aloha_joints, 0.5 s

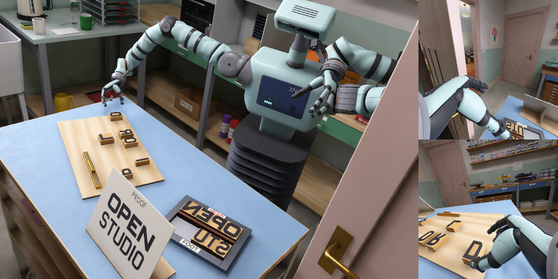R joints 32 111 -101 76 37 74 87, 300 -640 62, 44 68 -59, 84 -54 0, 39, tips 13 4 104, 13 75 105, 5 37 62. L joints 119 76 -64 130 -143 107 -77, 458 119 413, 52 -51 -69, -76 -64 -10, 81, tips 13 10 103, 18 -89 104, 3 -89 105. Torso joints 238. Base. Camera 1283 205 771, -78 -31 -55, -45 88 15
[2.075, 1.322, -1.122, 2.261, -2.488, 1.859, -1.352, 1.00, 0.013, 0.010, 0.103, 0.018, -0.089, 0.104, 0.003, -0.089, 0.105, 0.551, 1.934, -1.759, 1.333, 0.646, 1.290, 1.520, 0.48, 0.013, 0.004, 0.104, 0.013, 0.075, 0.105, 0.005, 0.037, 0.062, 0.238, 0.000, 0.000, 0.000]

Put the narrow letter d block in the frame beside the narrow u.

[2.076, 1.321, -1.122, 2.261, -2.488, 1.861, -1.352, 1.00, 0.013, 0.010, 0.103, 0.018, -0.089, 0.104, 0.003, -0.089, 0.105, 0.545, 1.925, -1.764, 1.326, 0.658, 1.296, 1.509, 0.49, 0.013, 0.005, 0.104, 0.013, 0.075, 0.105, 0.005, 0.037, 0.062, 0.238, 0.000, 0.000, 0.000]
